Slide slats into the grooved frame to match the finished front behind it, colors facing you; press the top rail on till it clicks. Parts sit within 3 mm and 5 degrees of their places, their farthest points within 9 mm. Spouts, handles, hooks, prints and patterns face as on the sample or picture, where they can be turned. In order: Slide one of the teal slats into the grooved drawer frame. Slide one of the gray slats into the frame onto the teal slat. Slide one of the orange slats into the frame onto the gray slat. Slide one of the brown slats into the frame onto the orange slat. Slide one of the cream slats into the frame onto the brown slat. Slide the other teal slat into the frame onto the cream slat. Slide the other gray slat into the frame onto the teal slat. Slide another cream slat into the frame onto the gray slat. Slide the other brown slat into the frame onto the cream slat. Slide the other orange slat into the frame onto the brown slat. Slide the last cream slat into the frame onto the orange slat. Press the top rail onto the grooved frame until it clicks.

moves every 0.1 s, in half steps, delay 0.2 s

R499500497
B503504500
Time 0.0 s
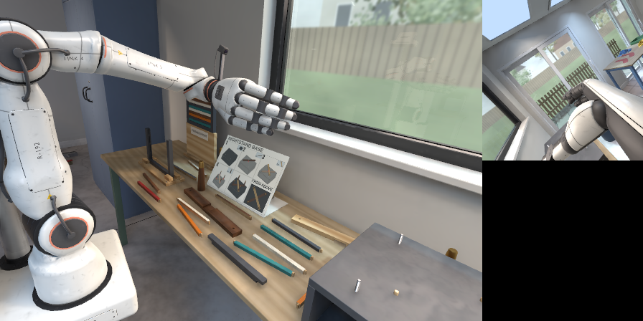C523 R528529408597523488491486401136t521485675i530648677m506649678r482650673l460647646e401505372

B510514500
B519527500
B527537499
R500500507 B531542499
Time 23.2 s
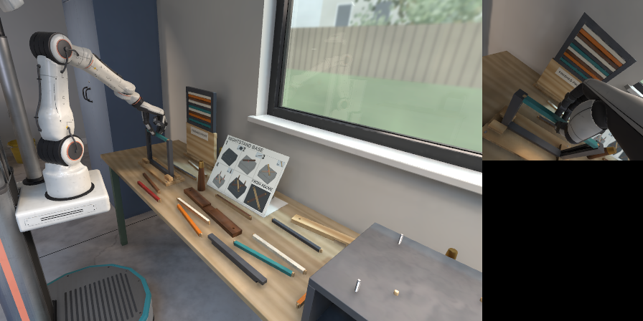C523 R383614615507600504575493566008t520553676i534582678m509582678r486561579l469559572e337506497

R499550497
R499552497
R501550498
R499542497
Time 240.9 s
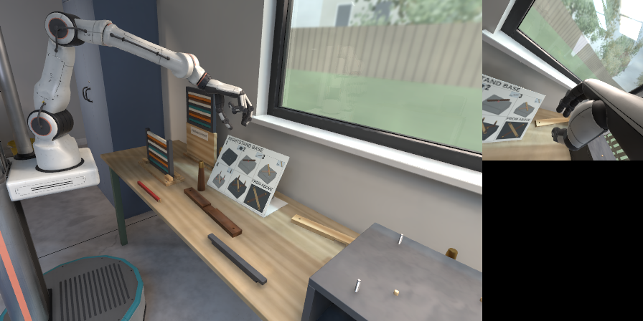C523 R498569511530595492593473526037t521537677i534596678m509595678r486557594l470555584e350490502

R505542479495476497500
R505550475494476498500
R505558472494474498500
R505574467494472498500
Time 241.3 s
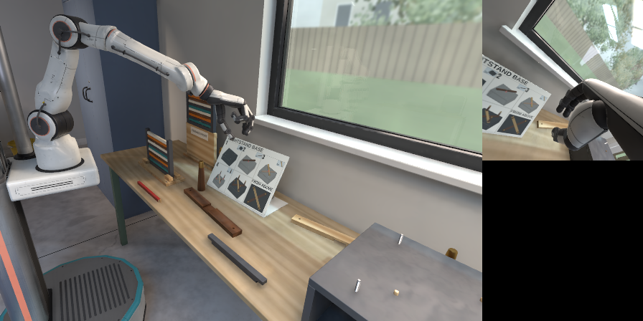C523 R500578506532594493587474542037t521537677i534595678m509595678r486557594l470555584e355493499

R504590462494470498500
R501600460496474499500
R498600460497480498500
R492600461497488498500
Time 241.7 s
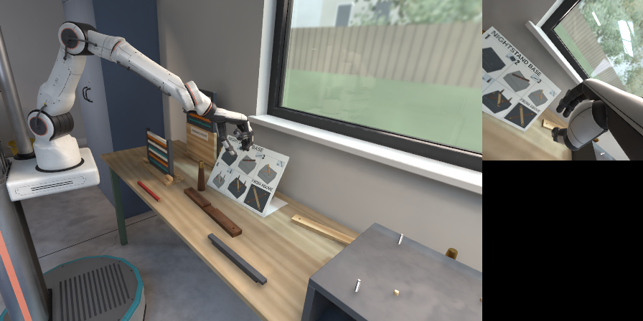C523 R502594500534594496576475561037t521537677i534596678m509595678r486557594l470555584e365498494

R487600462497494498500
R480598465
R479592467498498499500
R477582470
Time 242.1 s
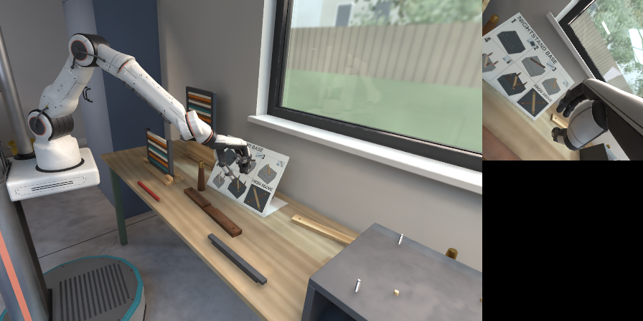C523 R501616491536593497569476569037t521537677i534596678m509595678r486557594l470555584e375507488

R478568475
R484544484
R488526492
R492510497
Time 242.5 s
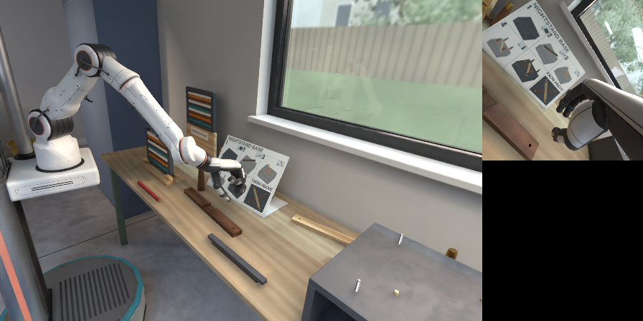C523 R497635484536593497568476569037t521537677i534596678m509595678r486557594l470555584e381513483

R494502498
hold
R497498501
hold
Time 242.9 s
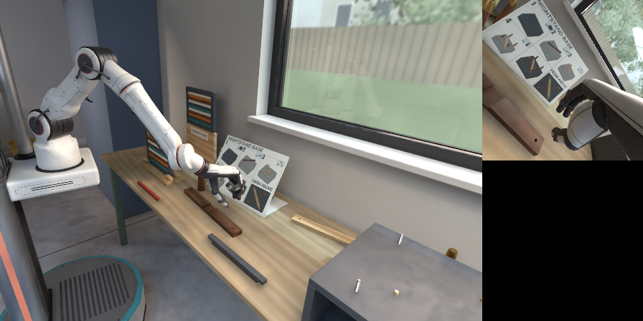C523 R496638483536593497568476569037t521537677i534595678m509595678r486557594l470555584e382515482

B498493500
B495480500
B491465499
B488453499
B486447499
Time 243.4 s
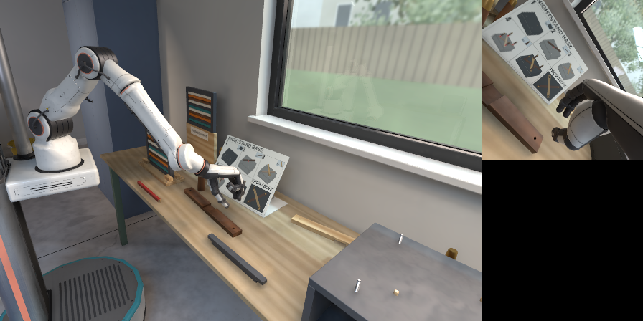C523 R497638480536593496568476569037t521537677i534596678m509595678r486557594l470555584e383515478

B485446499
B486450499
B489458499
B493471499
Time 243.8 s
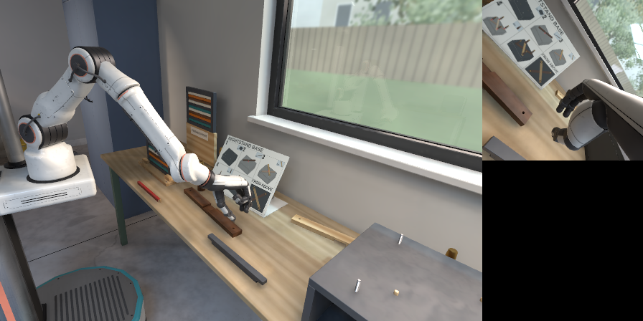C523 R504639458536593497568476569037t521537677i534595678m509595678r486557594l470555584e390515457

B496486500
hold
hold
hold
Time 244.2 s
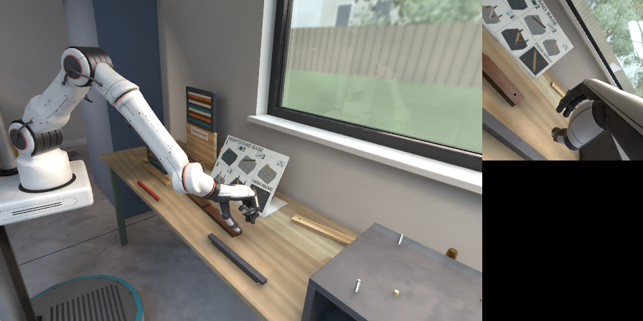C523 R509639444536593497568476569037t521537677i534595678m509595678r486557594l470555584e395515443

hold
hold
hold
hold
